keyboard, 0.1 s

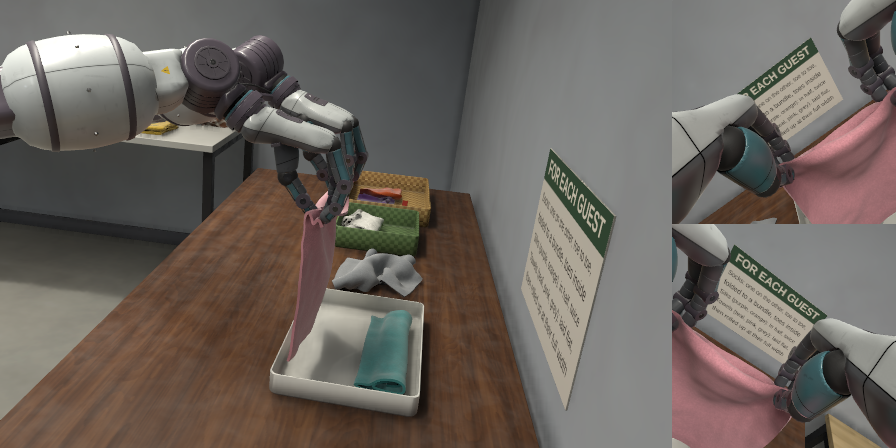R 3 295 902, 28 96 -5, 95 -29 -8, 2, tips 22 46 152, 29 69 154, 6 68 154. L 32 297 1077, 28 96 -5, -93 29 22, 0, tips 22 -48 152, 30 -69 155, 6 -67 154. Base. Camera 1402, 3 33 94, 100 -9 0

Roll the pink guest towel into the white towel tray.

R> d3 f4 x2 L> d2 f4
